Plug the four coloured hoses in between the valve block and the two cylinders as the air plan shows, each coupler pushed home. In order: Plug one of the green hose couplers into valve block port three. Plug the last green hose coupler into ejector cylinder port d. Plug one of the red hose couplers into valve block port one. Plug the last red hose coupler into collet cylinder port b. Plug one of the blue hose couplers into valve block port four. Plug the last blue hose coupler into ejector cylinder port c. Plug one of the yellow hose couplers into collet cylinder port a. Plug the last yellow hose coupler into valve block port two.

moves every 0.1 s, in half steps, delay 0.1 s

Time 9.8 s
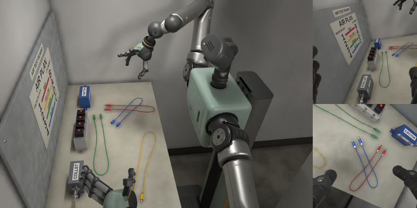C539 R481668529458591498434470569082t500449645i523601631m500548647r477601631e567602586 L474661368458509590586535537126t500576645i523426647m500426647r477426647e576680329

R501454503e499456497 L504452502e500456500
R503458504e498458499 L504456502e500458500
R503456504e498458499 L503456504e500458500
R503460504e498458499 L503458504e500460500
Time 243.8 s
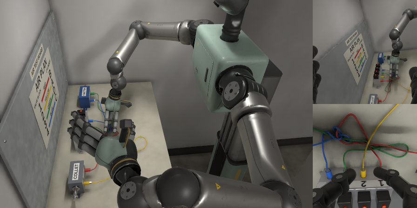C539 R453729500474596493522499402025t500478645i523602630m500520647r477603629e485637574 L474612368458509590586535537126t500576645i523426647m500426647r477426647e576631329

R518494505
hold
hold
hold
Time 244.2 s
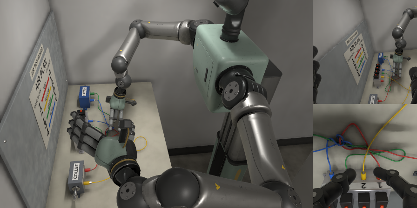C539 R456728500474596494522499402025t500478645i523602629m500520647r477603629e485637575 L473612368458509590586535537126t500576645i523426647m500426647r477426647e576631329

hold
hold
hold
hold
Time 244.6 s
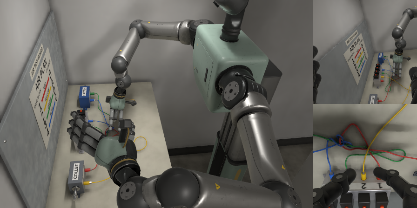C539 R456728500475596494522499402025t500478645i523602629m500520647r477603629e485637574 L474612368458509590586535537126t500576645i523426647m500426647r477426647e576631329

hold
hold
hold
hold
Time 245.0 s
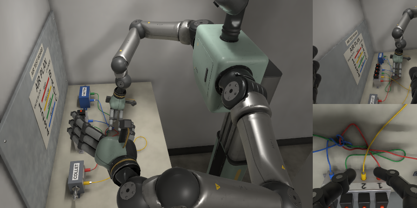C539 R456728500475596494522499402025t500478645i523602629m500520647r477603629e485637574 L474612368458509590586535537126t500576645i523426647m500426647r477426647e576631329

done
